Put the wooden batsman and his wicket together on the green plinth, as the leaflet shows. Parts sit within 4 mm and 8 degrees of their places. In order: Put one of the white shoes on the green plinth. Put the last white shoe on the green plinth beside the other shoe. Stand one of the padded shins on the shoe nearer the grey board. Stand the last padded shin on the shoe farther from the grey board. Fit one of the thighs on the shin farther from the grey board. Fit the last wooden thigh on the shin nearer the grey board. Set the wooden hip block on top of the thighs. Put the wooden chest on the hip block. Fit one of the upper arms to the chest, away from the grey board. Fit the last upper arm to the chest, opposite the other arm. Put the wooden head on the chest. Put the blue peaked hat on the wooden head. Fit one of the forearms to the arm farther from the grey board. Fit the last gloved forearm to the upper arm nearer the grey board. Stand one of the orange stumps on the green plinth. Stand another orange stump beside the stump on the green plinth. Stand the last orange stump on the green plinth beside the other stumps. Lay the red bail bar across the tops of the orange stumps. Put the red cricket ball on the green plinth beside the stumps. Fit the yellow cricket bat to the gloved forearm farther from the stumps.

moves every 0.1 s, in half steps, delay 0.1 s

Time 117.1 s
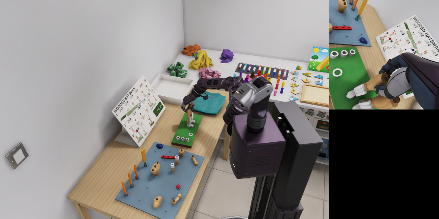C540 R518797600498600503402499482022t513522604i520557605m506557605r491536547l482535543e580727558

Rt500512497i499493498m500495498
hold
hold
hold
R499498496
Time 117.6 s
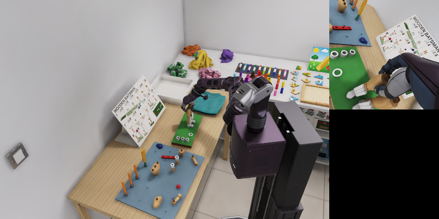C540 R518797600498600503402499482022t513522604i520557605m506557605r491536547l482535543e580727558

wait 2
R499498496
hold
Rt502513496
R499500496
R499504496
R499506496
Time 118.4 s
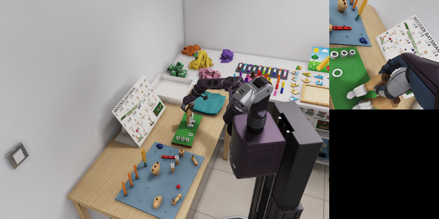C540 R518797600498600503402499482022t513522604i520557605m506557605r491536547l482535543e580727558

R499506498
R499504498t501506499i499497499m500497499
Rt499500500i500499500m500499500
Rt500498500i500502500m500502500
Rt500496500i500504500m500505500
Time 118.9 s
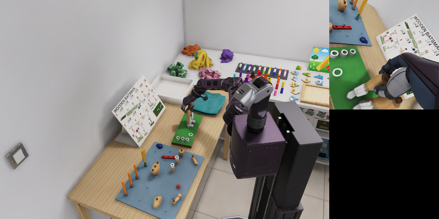C540 R518798600498600503402499482025t513520604i520557605m506558605r491536547l482535543e579728558

Rt500494500i500507500m500507500r500500501l500500501
Rr500497503l501497503
Rt500497500i500503500r500498505l500499503
Rr500499503l500498505
Rr500500502
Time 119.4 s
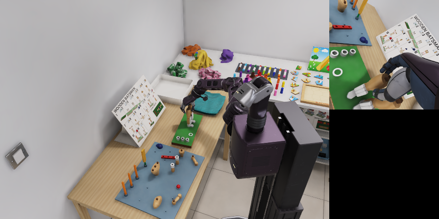C540 R518798600498600503402499482037t513515604i520564605m506565605r492534551l482534546e579728558

Rr500501503l501499503
hold
Rr500500503l501500502
Rl500500501
hold
R499490496
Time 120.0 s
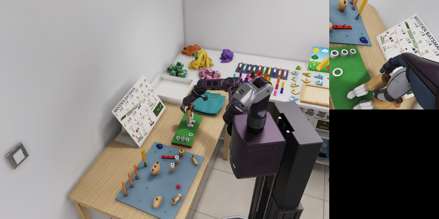C540 R518798600498600503402499482037t513514604i520564605m506565605r492534555l482533550e579728558

R499478496r500500501e498484501
R501462496e497468499
R501448497e497454499
R501438496e500448500
R499442496e498448501
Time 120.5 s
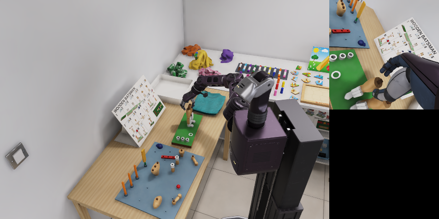C540 R518788600498600503402499482037t513514604i520564605m506565605r492534556l482533550e580719558

R499448496e496452501
R497452499e494456500
R499450498e496454501
R499454496e496456501
R499456496e496458501
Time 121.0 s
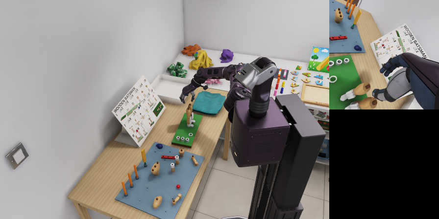C540 R518776600498600503402499482037t513514604i520564605m506565605r492534556l482533550e580706558

R499458496e496462499
R499462496e494462500
R499472496e492470501
Re492484501
hold
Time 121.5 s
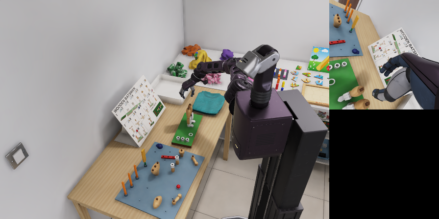C540 R518768600498600503402499482037t513514604i520564605m506565605r492534556l482533550e579698558

hold
hold
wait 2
Re503516495
Re504528492
Re503534491
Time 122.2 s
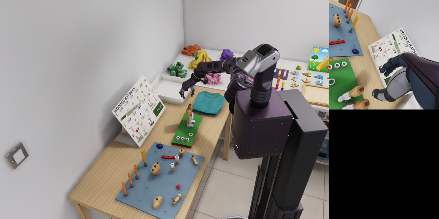C540 R518769600498600503402499482037t513514604i520564605m506565605r492534556l482533550e580701557

R499498492t500495500i500506500m499505500e507530489
R492498475
R483502455t500495500
R477510436500504500500
R472520421500508500500
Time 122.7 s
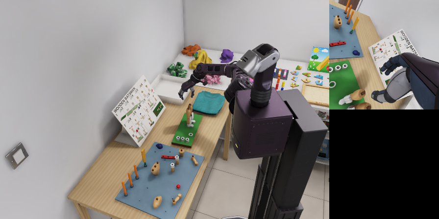C540 R516769594498600503402499483047t513510604i520569605m505569605r492534556l482533550e585704555

R467526408500512500500
R463530401500514500500
R462532399498516501500
R464530404498514501500e468468517
R472524423498510501500e472482511
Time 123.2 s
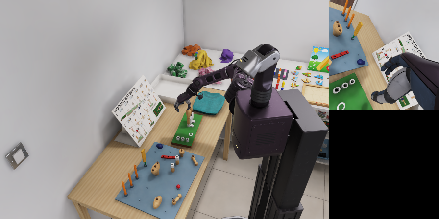C540 R508777571499600503400499494048t513509604i520570605m505570605r492534556l482533550e584696558

R480514446498506501500e478500505
R485510461500508500500e471490508
R487510462e452472514
R486514458500506500500e440464516
R483514455497506499500e435466513
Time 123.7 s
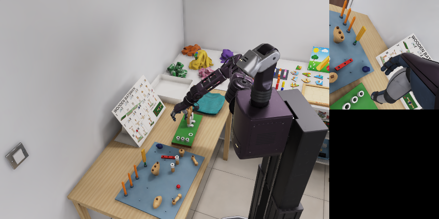C540 R504781559499600503400499500048t513509604i520570605m505570605r492534556l482533550e575692560

R483514455498506501500e434474509
R483514455498506501500e441484505
R484514457498506501500e444492502
R481514456500508500500
R474522435500510500500
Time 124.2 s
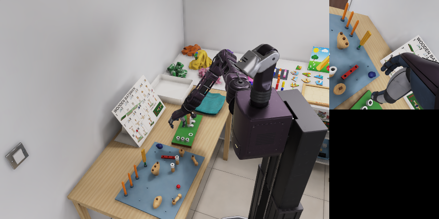C540 R500785548500600502400499505048t513509604i520570605m505570605r492534556l482533550e560688561

R467530412500514500500e395514482
R462536399500514500500e393530474
R463538394500516500500e405550466
R462536399500514500500e420558461
R467536399498514501500e434562459
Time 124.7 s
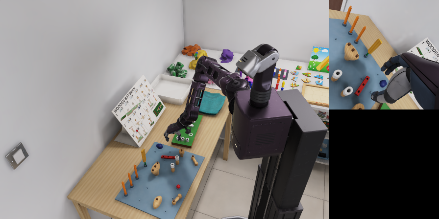C540 R491793526500600502401499517048t513509604i520570605m505570605r492534556l482533550e535697554

R465536400498514501500e432566447
R465536400500516500500
R462536399500514500500
R462536397500514500500
R462536399500514500500e441554416
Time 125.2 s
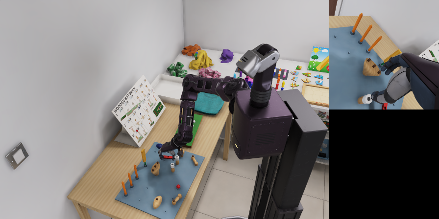C540 R482802501500600501404500529048t513509604i520570605m505570605r492534556l482533550e518713537

R465536400500516500500e445550409
R465536400500514500500e454548406
R465536402500514500500e464546403
R467534406498514501500e469538401
R469530411498512501500e477532404
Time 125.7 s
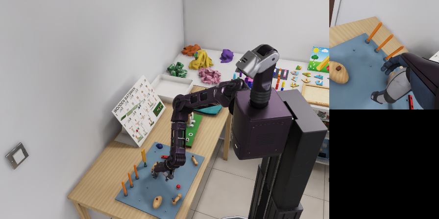C540 R473812476501600500409500541048t513509604i520570605m505570605r492534556l482533550e507725513

R476524426500508500500e486526420
R484518444500506500500e494522439
R490508470
R496502489
hold
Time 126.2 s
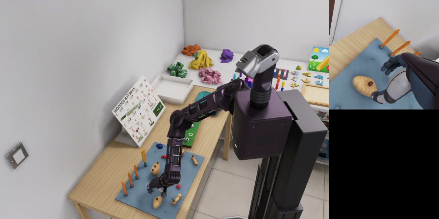C540 R468817462501600500412501547048t513509604i520570605m505570605r492534556l482533550e505729500

hold
hold
hold
R502500499
hold
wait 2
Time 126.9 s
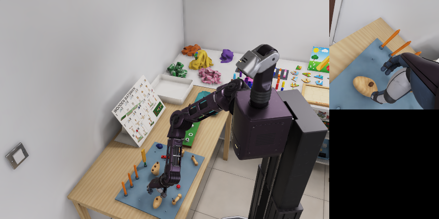C540 R468817462501600500412501547048t513509604i520570605m505570605r492534556l482533550e505729500

R502516493
R502532487
R504540486501500502500
R501540491
R503536495
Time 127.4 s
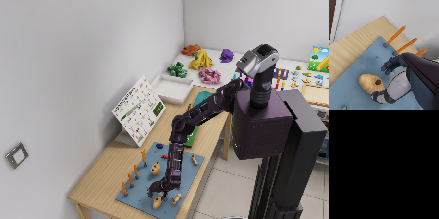C540 R468825460500600500412500547048t513509604i520570605m505570605r492534556l482533550e508734494

R501530497t500505500i500495500m500495500
R500520500t500507499i500497500m500497499r500500499
R502514499t500504500i500496500m500496500r500499500
Rt500507500i500497500m500497500r500500499
Rt500499500i500500501m501500500r500500501
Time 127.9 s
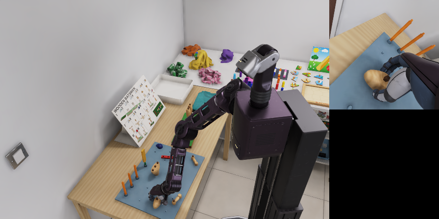C540 R468830460500600500412500547038t513515604i520565605m505565605r492534555l482533550e511737491

Rt500508499i500496500m500497499r500500499l500500499
Rt500503500i500495500m500495500r500500501l501500500
Ri500494499m500496500
Rt500498501i500499500m500501501l500500501
Rt501508498i499497499m500499499r500500499l500500499
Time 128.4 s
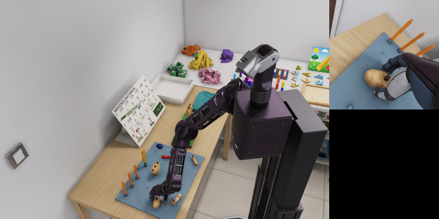C540 R468830460500600500412500547032t513517604i520561605m505562605r492534556l482533550e511737491

Rt501516496i499494499m500494498r500500497l500500498
Rt502521494i499491498m500491497
Ri499490498r500500497l501500498
Ri499489498m500490497l501501498
Rr500500498
Rr500500498l500500498
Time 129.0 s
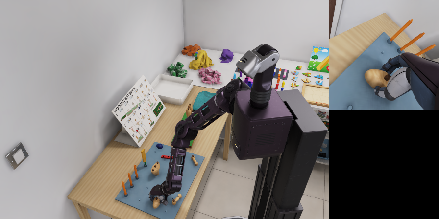C540 R468830460500600500412500547028t513521604i520561605m506561605r492534552l483533547e511737491

Rt502519495r500500498l500500498
R501500497
Rr500500498l500501498e511510503
Re527522510
Re536532513
Rt502519494r500501499l500501499e542534511
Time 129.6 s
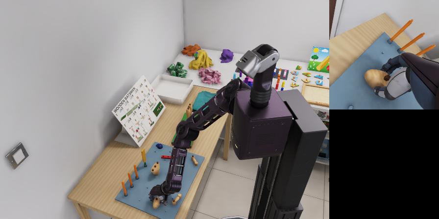C540 R468830460500600500412500547028t513520604i520561605m506561605r492534549l482534544e515741492

Re542532505
Re542532501
R501500497e545532496
Rr499501499e546530491
Re544528486
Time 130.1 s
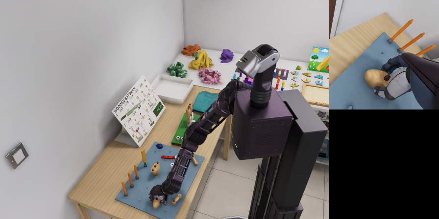C540 R468830460500600500412500547028t513521604i520561605m506561605r492534548l482535543e523747493

Re544526481
Re545524477
Re543522471
Re540520468
Re538516462
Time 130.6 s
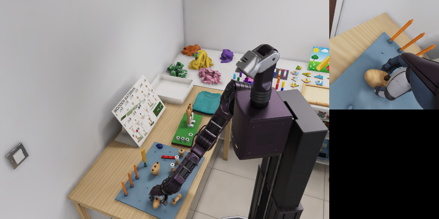C540 R468830460500600500412500547028t513521604i520561605m506561605r491535547l482535543e536754487

R500500500e537514458
Re534510455
R503490503
R504474507
R508460525
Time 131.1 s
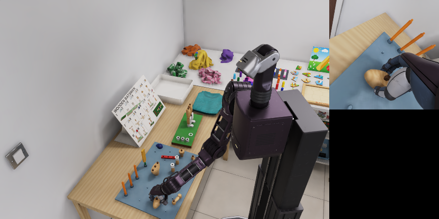C540 R469828460500600500412500547028t513521604i520561605m506561605r491535547l482535543e544757480

R518458549e546512537
R528456573
R533456588500498500500
R536454596502496499500
R536456596
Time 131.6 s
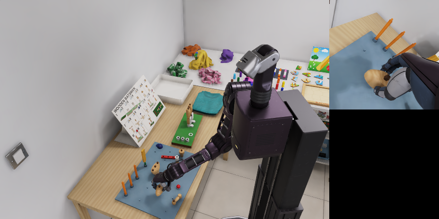C540 R474818476500600500411500546028t513521604i520561605m506561605r491535547l482535543e557758496

R537456599500498500500
R535460598500496500500
R535460600e541466594
R535460600500498500500
R537460599500498500500
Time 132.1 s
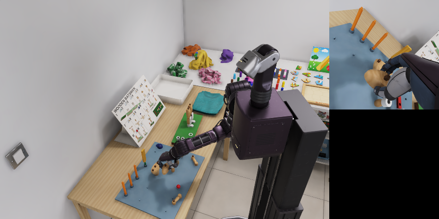C540 R482808499500600500410500543028t513521604i520561605m506561605r491535547l482535543e567754513

R537460599500496500500
R536462597
R535462600502498499500t502520494m499491498r500501499
R535464600502498499500
R537464599500496500500
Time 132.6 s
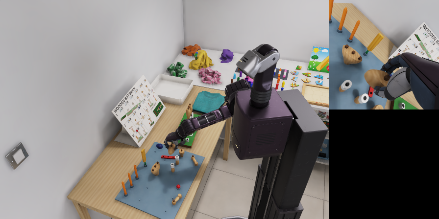C540 R492797528500600500409499541028t513521604i520561605m505561605r491536547l482535543e579736537

R537464599e526410567
R537464599499498498500e522408560
R535466600501498497500e518412549
R536468602502496499500e516414541
R536468602e513420534
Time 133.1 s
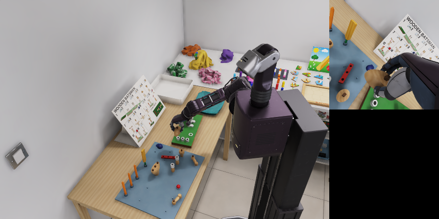C540 R501789551500600500408500539028t513521604i520561605m505561605r491536547l482535543e584718549

R536468602500498500500e513440521
R538470601500498500500e511454513
R538472601500496500500e502454514
R536474604e496464512
R535476604502498499500e500500500
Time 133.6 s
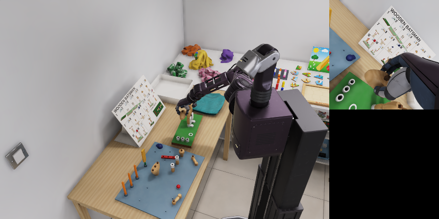C540 R511781580500600499406500535028t513521604i520561605m505561605r491536547l482535543e587700556

R536480602502498499500e504542486
R535486592e495568478
R530494579500496500500e477564482
R523502562
R514504542
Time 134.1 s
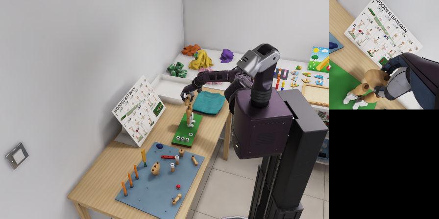C540 R520777605499600499406500534028t513521604i520561605m505561605r491536547l482535543e584712553

R506502519
hold
hold
R499498496502500499500
R498500494
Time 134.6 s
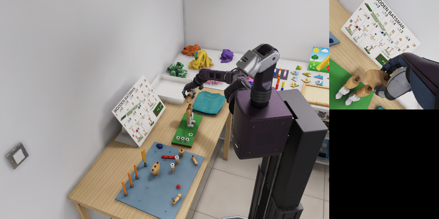C540 R521778609500600500406500533028t513521604i520561605m505561605r491536547l482535543e582713553

R497510484500504500500
R496520476500506500500
R496528476500508500500
R496532482499508498500
R497528491
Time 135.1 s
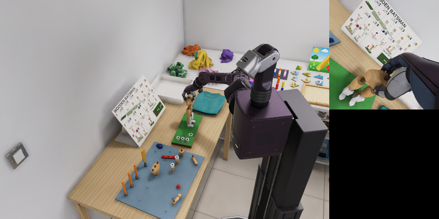C540 R521783605500600500407500537028t513521604i520561605m505561605r491536547l482535543e583715551

R499518496
R499510496
R499506496
R499508496
R499508498
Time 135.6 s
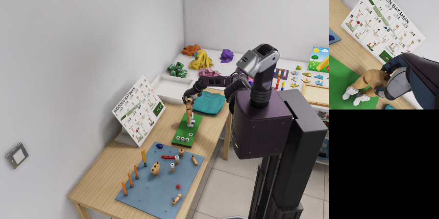C540 R520787605501600499408501539028t513521604i520561605m505561605r491536547l482535543e581717551

hold
hold
R499498496
hold
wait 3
R499498496
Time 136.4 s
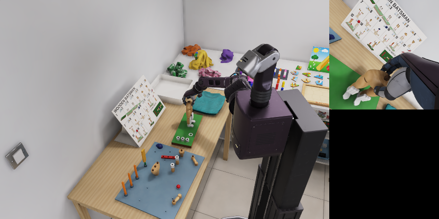C540 R520788605501600499408501539028t513521604i520561605m505561605r491536547l482535543e581718551

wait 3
R499500496
R499504496
R499506496
R499506496t501515496i499492498m500493498
R499504496t500505499i500497500m500498500
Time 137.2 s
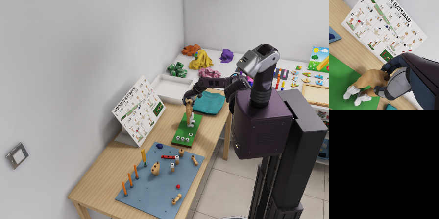C540 R520790605500600499408501539028t513521604i520561605m505561605r491536547l482535543e580719550

Rt500499500i500501500m500501500
Rt500497500i500503500m500503500
Rt500495500i500505500m500505500
Rt500492500i500507500m500507500r500499503l500500502
Rt500494500i500504500m500503500l500499503
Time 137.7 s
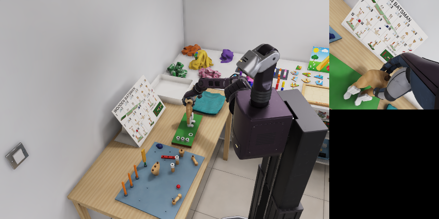C540 R520790604501600499408501539039t513515604i520566606m505567605r491536547l482535543e580719550

Ri500501500r500498506l501498505
R499494498r500500504l500499503
R499478498r500500503l500500503
R496460495r500500502l500500501
R486454477l500500501
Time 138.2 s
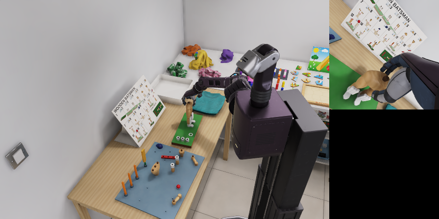C540 R520786604501600499408501539043t513511604i520567606m505568605r491535553l482534548e582716551

R475462456t500497500i500503500m500503500r500500502l500500501
R462486428500502500500e521486499
R450506411t500497500r500500501e511506494
R443520403500502500500e500526487
R440522400e492538484
